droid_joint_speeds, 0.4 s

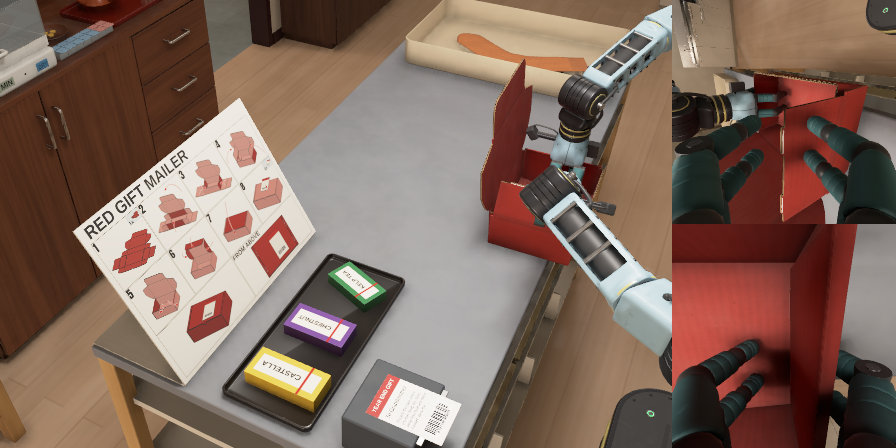R joints 107 25 -115 96 -79 76 -25, 469 -98 861, 1 -10 -100, 2 -99 10, 42, tips 19 -30 131, 19 28 131, -19 28 131, -19 -28 131. L joints 82 70 -79 112 -48 59 124, 439 123 991, 3 -81 -58, -2 58 -81, 41, tips 18 29 131, 19 -28 131, -19 -28 131, -19 28 131. Torso joints 619. Base. Camera 311 1177 1764, 37 -67 -64, -88 -47 -1

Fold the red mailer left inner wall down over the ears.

[0.00, 0.00, 0.00, 0.00, 0.00, 0.00, 0.00, 0.56, 0.000, 0.004, -0.002, 0.000, 0.000, 0.000, 0.000, 0.000, 0.000, 0.000, 0.000, 0.000, -0.15, -0.03, -0.04, -0.01, -0.02, -0.14, -0.12, 0.64, 0.000, 0.000, 0.000, 0.000, 0.000, 0.000, 0.000, 0.000, 0.000, 0.000, 0.000, 0.004, 0.000, 0.000, 0.000, 0.000]
